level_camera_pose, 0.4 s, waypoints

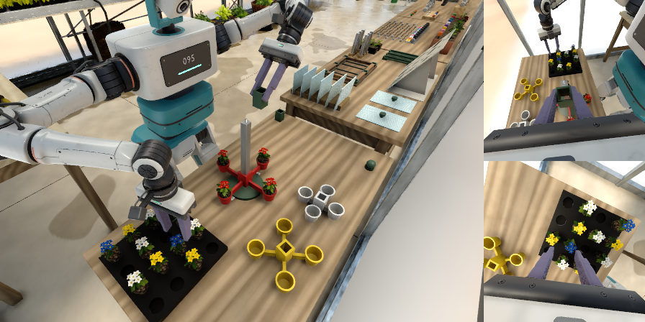R -171 580 338, 0 100 -1, -91 0 42, 53. L 57 375 690, -46 71 -54, -77 -1 64, 35. Base. Camera 749, 0 69 72, 100 0 0
R457645335500600499409500542053 L514594422454571446423499564035 B500500500

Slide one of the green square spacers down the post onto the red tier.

L503598409455571445423500564025
